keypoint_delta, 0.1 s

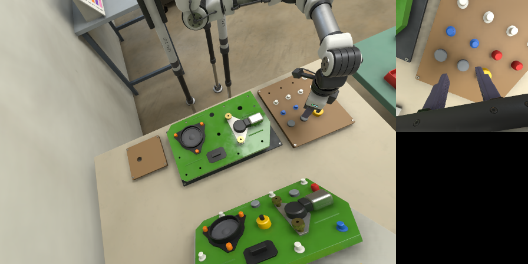R 275 632 337, -1 100 0, 50 1 86, 47. Base. Camera 705, -18 90 40, 98 20 0

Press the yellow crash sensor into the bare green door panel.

R539510512504500498498500501 B500500500
